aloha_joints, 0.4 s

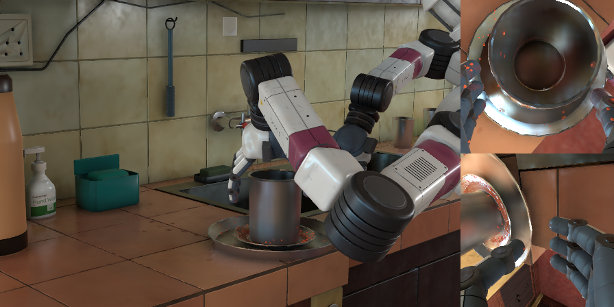R joints 138 0 81 108 100 44 19, 426 223 233, 0 54 -84, 0 -84 -54, 26, tips 0 -23 145, 23 21 147, 0 21 147, -23 21 146. L joints 146 111 91 128 -65 -98 64, 402 423 280, 28 -36 -89, -78 -62 1, 115, tips 0 67 145, 23 -66 147, 0 -65 147, -23 -65 147. Torso joints 85. Camera -530 1410 590, 71 -68 -18, -69 -73 1
[2.554, 1.930, 1.585, 2.235, -1.130, -1.704, 1.115, 0.91, 0.000, 0.067, 0.145, 0.023, -0.066, 0.147, 0.000, -0.065, 0.147, -0.023, -0.065, 0.147, 2.401, -0.004, 1.421, 1.881, 1.743, 0.769, 0.337, 0.21, 0.000, -0.023, 0.145, 0.023, 0.021, 0.147, 0.000, 0.021, 0.147, -0.023, 0.021, 0.146, 0.085]

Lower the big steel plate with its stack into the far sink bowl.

[2.537, 1.969, 1.612, 2.173, -1.150, -1.782, 1.102, 0.68, 0.000, 0.054, 0.145, 0.023, -0.049, 0.147, 0.000, -0.049, 0.147, -0.023, -0.049, 0.147, 2.401, -0.005, 1.421, 1.881, 1.743, 0.769, 0.337, 0.21, 0.000, -0.023, 0.145, 0.023, 0.021, 0.147, 0.000, 0.021, 0.147, -0.023, 0.021, 0.146, 0.085]
